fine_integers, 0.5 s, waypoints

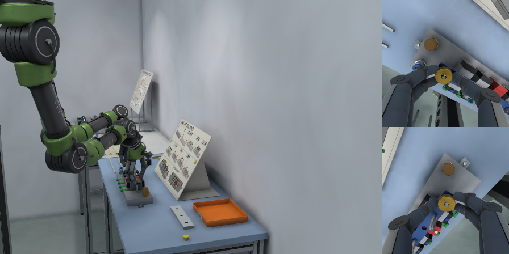R 431 189 890, 0 0 -100, -77 -64 0, 28, tips 0 -22 146, 12 22 147, -12 22 147. L 429 405 890, -1 0 -100, 47 -88 0, 21, tips 0 19 145, 12 -20 147, -12 -19 146. Base. Camera 168 -1431 1453, 29 94 -21, 96 -29 0
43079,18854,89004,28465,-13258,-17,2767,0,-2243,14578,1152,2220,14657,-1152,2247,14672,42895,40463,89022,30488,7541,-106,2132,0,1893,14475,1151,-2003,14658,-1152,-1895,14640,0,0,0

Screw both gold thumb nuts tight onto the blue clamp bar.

43035,18773,88924,25639,-18097,-43,531,0,-543,13962,1152,943,14262,-1151,940,14270,43045,40587,89044,25931,17763,-112,3046,0,2275,14480,1151,-2514,14664,-1151,-2344,14645,2,-6,-3
